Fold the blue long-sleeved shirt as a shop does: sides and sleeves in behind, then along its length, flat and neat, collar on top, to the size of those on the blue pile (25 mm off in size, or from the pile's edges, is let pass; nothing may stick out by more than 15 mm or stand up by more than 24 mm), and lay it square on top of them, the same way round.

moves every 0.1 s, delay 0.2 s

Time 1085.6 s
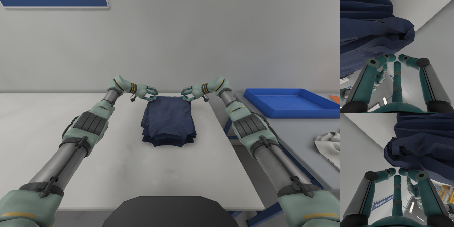C536 R526585423432551552437495423008t500488647i510506646m490506647e574568322 L478585423568551553436505577008t500512647i511494647m490494647e435566322 E500536

R499506497 L500505497
R499506498 L501505497
R500506498 L501506496
R500506498 L501506496
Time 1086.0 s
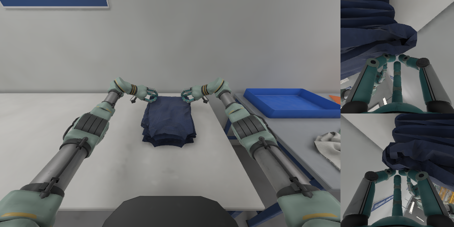C536 R526588423432551552437495423008t500488647i510506646m490506647e573569322 L478588423568551553436506577008t500512647i511494647m490494647e436567322 E500536

R500506497 L500506496
R500506497 L500506496
R500506497i500500501 L500506496
R499506497 L501506496
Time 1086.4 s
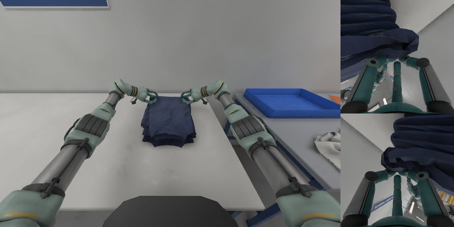C536 R526590424432551552437495423008t500488647i510506646m490506647e572570322 L478590423568551553436505577008t500512647i511494647m490494647e436568322 E500536

R499504497i501500501 L501504496501500500500
Ri502500501
Ri503500501
hold
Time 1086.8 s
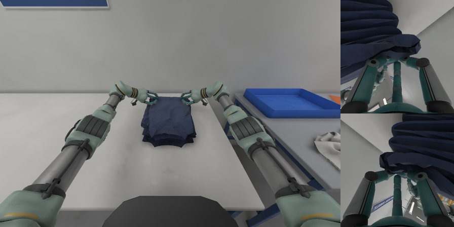C536 R519596420432551552437495423007t500488647i508506646m490506647e565574319 L471596420568551553436506577008t500512647i510494647m490494647e429573318 E500536

Ri504501501
Ri505501501
hold
Ri505501502
Ri505501502
Ri506501502
Li501500500
hold
L500499495
hold
Ri506501502 Li502500501
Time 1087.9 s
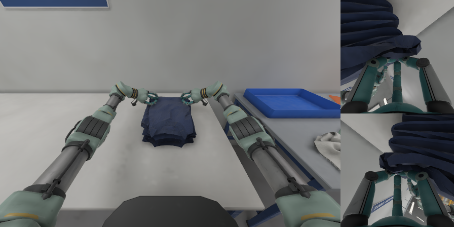C536 R519596420432551552437495423007t500488647i510506646m490506647e565574319 L471597420568551553436505577007t500512647i510494646m490494647e429574318 E500536

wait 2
R500501497
R500499497 L500496497
R500494497 L500491497
R500488497 L500486498
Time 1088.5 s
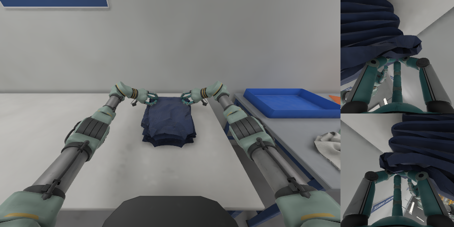C536 R519596420432551552437495423008t500488647i510506646m490506647e565574319 L471597419568551553436505577008t500512647i510494647m490494647e428575317 E500536

R500484497i506501502 L500482498
R500481497 L500480497
R500481496i502501501 L501479497i499500500
R500480496i500500501 L500480497
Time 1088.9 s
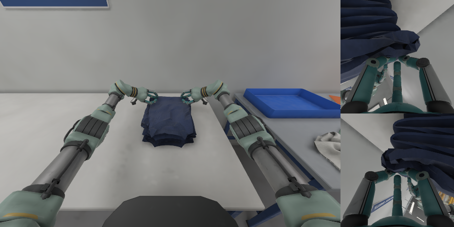C536 R519594420432551552437495423010t500488647i513506647m490506647e565573319 L471594420568551553436505577008t500512647i511494647m490494647e428573318 E500536

R500480496i496500499 L500480497
R500482496i495499498 L500482497
hold
hold
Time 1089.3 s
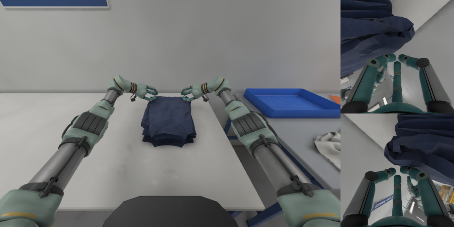C536 R526584424432551552437495423011t500488647i515507648m490506647e572566323 L478584423568551553436505577008t500512647i510494647m490494647e435565322 E500536

R500497497
hold
hold
hold
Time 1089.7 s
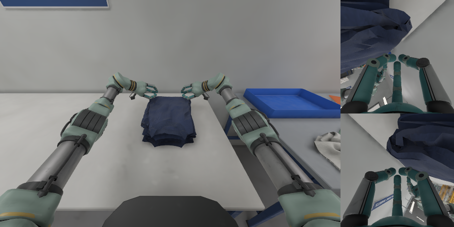C536 R526582424432551552437495423008t500488647i511506647m490506647e573564323 L478581424568551553436505577008t500512647i510494647m490494647e436563322 E500536

R502496494 L498496494
R505494491 L494494491499500500500
R511490485499500500500 L488490486498500500500
R516486479e522512495 L483486480498500500500
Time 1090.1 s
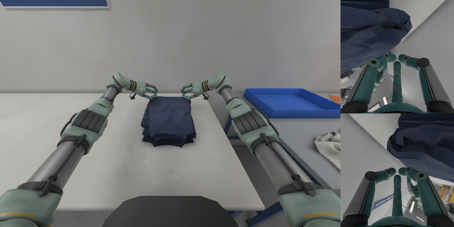C536 R526581423432551552437495423008t500488647i511506647m490506647e573564323 L477581423568551553436505577008t500512647i510494647m490494647e435563322 E500536

R522483473498500500500 L478483474497500500500
R525481468497500500500 L474482469497500500500
R526482465496500500500 L472482465496501500500
R526484463496500500500 L471485463496501500500
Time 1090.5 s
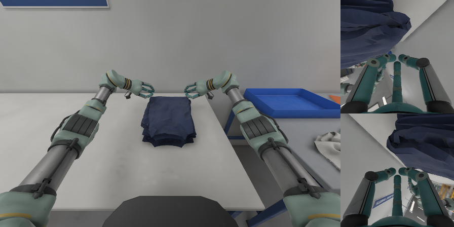C536 R532577417432552552437494423008t500488647i511506647m490506647e581569321 L472577417568552552436507576008t500512647i510494647m490494647e427567320 E500536

R524489461496499500500 L472489462496501500500
R523493460496499500500 L474493461496501500500
R522496459496499501500 L475496460496501500500
R522499458496499501500 L476498460496500500500
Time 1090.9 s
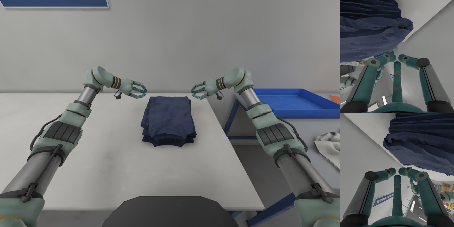C536 R533577402432554550437491423008t500488647i511506647m490506647e587576312 L455576402568554550436510576008t500512647i510494647m490494647e406574311 E500536

R521499458496499500500 L477499459496500500500
R521500457495499500500e527512479 L478499458496500500500
R520500456495500500500 L479499457496501500500
R520500456496500500500 L479500456495501500500
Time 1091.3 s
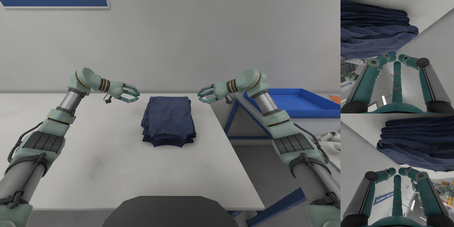C536 R541576389432556547437487424008t500488647i511506647m490506647e599580305 L447576390568557547436513576008t500512647i510494647m490494647e394578303 E500536

R519501455496500500500 L480500455495501500500
R519501455496499500500 L481501454495501500500e475509474
R518502454495499500500 L482502453496500500500
R517502453495499500500 L483502452496500500500
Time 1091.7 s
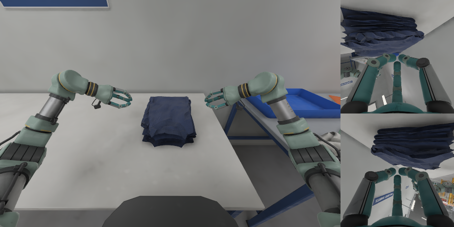C536 R547577375432558545436483425008t500488647i511506647m490506647e608584297 L441576375568559544436517575008t500512647i510494647m490494647e384580295 E500536

R516504453496500500500 L485503452496500500500
R514504454496500500500 L486503453496501500500
R512505457496500500500 L489504456496501500500
R510504462 L491504462496501500500
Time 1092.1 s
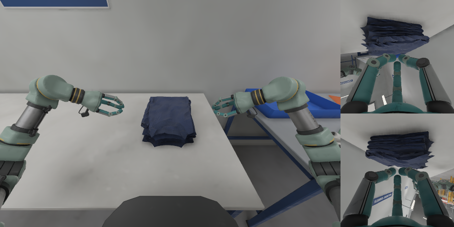C536 R553578360432560542437480425008t500488647i511506647m490506647e618586288 L435578360568561542436520574008t500512647i510494647m490494647e375584284 E500536

R507504471497499500500 L493503470
R505502480 L495502479
R502501489
R501500494 L499500494
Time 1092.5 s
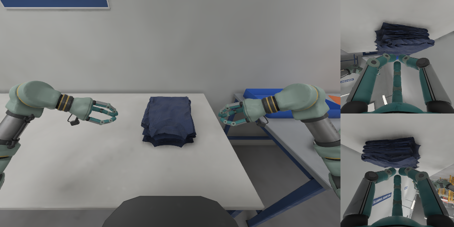C535 R556580349432562540437477426008t500488647i511506647m490506647e624587279 L432579348568562539436523574008t500512647i510494647m490494647e369585275 E500536

hold
hold
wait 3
R500499501 L500499501
hold
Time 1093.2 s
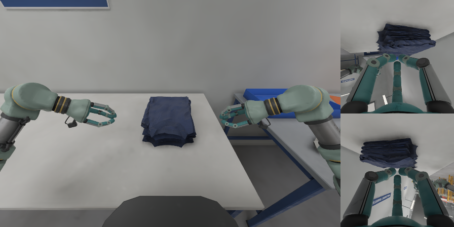C535 R557580347432562539437477426008t500488647i511506647m490506647e626587277 L432580346568562539437523574008t500512647i510494647m490494647e367585273 E500536

R500499501
hold
hold
hold
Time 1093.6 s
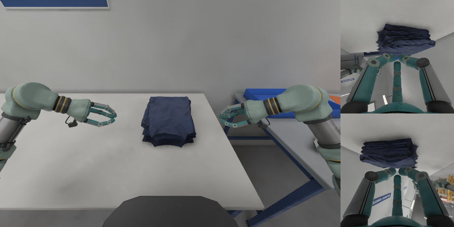C535 R557580347432562539437477426008t500488647i511506647m490506647e625587277 L432580347568562539437524574008t500512647i510494647m490494647e368585273 E500536

R497499501 L503498501499500500500
R492499504499500500500 L507498504
R484499508 L513499510498499500500
R477499512498501499500 L518500514498499501500
R471499514497501499500 L523501517497499501500
R468499516497501499500 L526502518497499501500
